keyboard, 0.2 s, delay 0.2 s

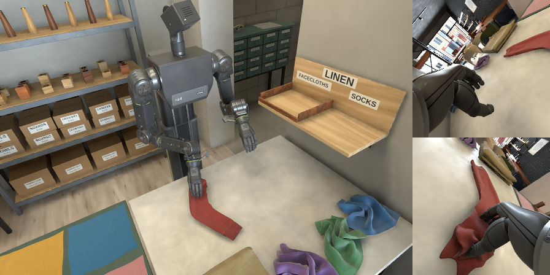R -104 892 823, 0 100 -1, 12 -1 -99, 69, tips 12 1 106, 17 81 106, 3 82 105, -11 79 102, -23 79 90. L 134 736 918, 12 97 -22, -15 24 96, 44, tips 12 -11 104, 18 -67 105, 4 -68 105, -11 -68 102, -23 -70 91. Base. Camera 907, -4 58 81, 100 8 0

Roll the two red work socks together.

R> r1 w1 x27 little 0 -1 0
